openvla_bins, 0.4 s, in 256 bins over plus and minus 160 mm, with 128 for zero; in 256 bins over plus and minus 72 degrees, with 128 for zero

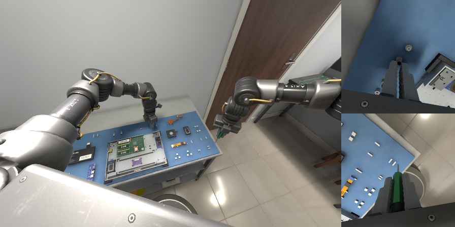R 265 113 609, 0 67 74, 92 29 -26, 16. L -136 83 813, -4 71 71, 55 61 -57, 5. Base. Head 14 48. Camera 695, 0 -67 -74

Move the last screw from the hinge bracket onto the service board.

128 128 128 128 128 128 0 128 128 127 128 129 129 22 128 128 128 128 128
